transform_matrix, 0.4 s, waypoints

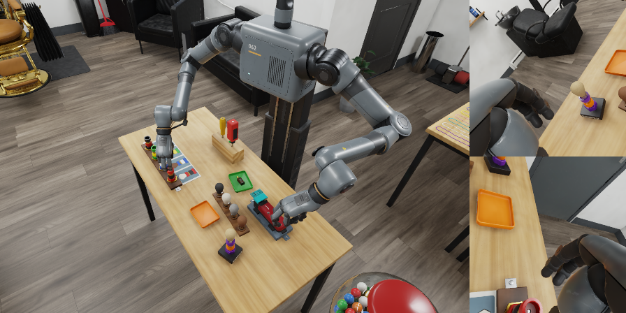R 466 -238 134, -8 -5 -100, 79 61 -9, 54, tips 15 12 123, 27 82 125, 6 82 125, -13 40 62. L 469 370 289, 0 0 -100, -76 65 0, 58, tips 17 -10 124, 27 -84 125, 6 -85 125, -13 -40 66. Base. Camera 988 577 1064, -55 -46 -69, -65 76 1
right matrix: -0.612 0.787 -0.076 0.466 0.791 0.610 -0.048 -0.238 0.009 -0.090 -0.996 0.134; gripper: 0.054; thumb: 0.015 0.012 0.123; index: 0.027 0.082 0.125; middle: 0.006 0.082 0.125; ring: -0.013 0.040 0.062
left matrix: -0.645 -0.764 0.000 0.469 -0.764 0.645 -0.002 0.370 0.001 -0.002 -1.000 0.289; gripper: 0.058; thumb: 0.017 -0.010 0.124; index: 0.027 -0.084 0.125; middle: 0.006 -0.085 0.125; ring: -0.013 -0.040 0.066
base: 0.000 0.000 0.000

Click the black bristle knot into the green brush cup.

right matrix: -0.924 0.381 -0.042 0.443 0.383 0.923 -0.049 -0.171 0.020 -0.061 -0.998 0.181; gripper: 0.059; thumb: 0.016 0.009 0.124; index: 0.026 0.084 0.125; middle: 0.006 0.085 0.125; ring: -0.013 0.040 0.066
left matrix: -0.645 -0.764 0.000 0.469 -0.764 0.645 -0.002 0.370 0.001 -0.001 -1.000 0.289
